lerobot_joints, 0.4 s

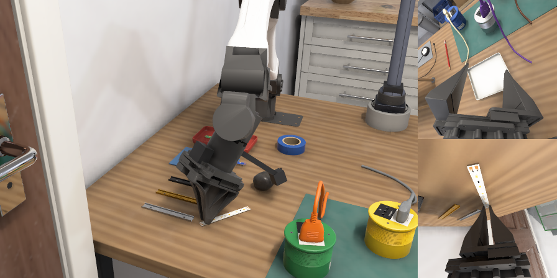R joints 7 30 94 30 114 41, 524 -284 794, 44 -36 -82, 63 78 0, 9. L joints -27 -56 156 38 65 115, 296 299 905, 73 -10 -67, -53 -70 -48, 75. Camera 1135 -68 1282, -84 -29 -46, -33 94 0
{"right_j1.pos": 7.3, "right_j2.pos": 30.1, "right_j3.pos": 94.0, "right_j4.pos": 30.4, "right_j5.pos": 114.2, "right_j6.pos": 41.0, "right_grip.pos": 12, "left_j1.pos": -27.3, "left_j2.pos": -55.6, "left_j3.pos": 156.0, "left_j4.pos": 37.6, "left_j5.pos": 64.7, "left_j6.pos": 114.7, "left_grip.pos": 100}

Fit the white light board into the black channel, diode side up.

{"right_j1.pos": 7.3, "right_j2.pos": 28.7, "right_j3.pos": 93.4, "right_j4.pos": 34.7, "right_j5.pos": 114.7, "right_j6.pos": 42.4, "right_grip.pos": 7, "left_j1.pos": -27.3, "left_j2.pos": -55.6, "left_j3.pos": 156.0, "left_j4.pos": 37.6, "left_j5.pos": 64.7, "left_j6.pos": 114.7, "left_grip.pos": 100}
